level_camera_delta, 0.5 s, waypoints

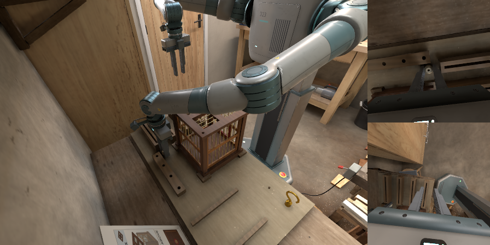R -57 376 836, 0 100 -1, 84 0 55, 32. L -140 591 497, 0 100 0, -55 0 84, 27. Base. Camera 623, -6 65 76, 100 9 0

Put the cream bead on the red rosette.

R499499499500500500500 L500475500499500500473 B500500500
